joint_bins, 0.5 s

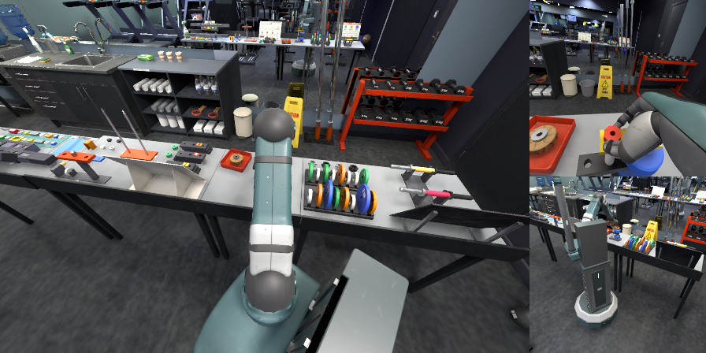R joints 54 43 98 -9 48, 487 -527 979, 56 0 -83, -1 -100 0, 12, tips 16 28 124, 15 66 125, 7 45 63. Torso joints 688. Base. Head -52 46. Camera -10 109 1641, 43 -55 -72, -79 -62 0

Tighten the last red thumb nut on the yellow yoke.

128 128 136 109 145 0 128 128 128 128 128 128 128 128 128 128 128 128 128 128 128
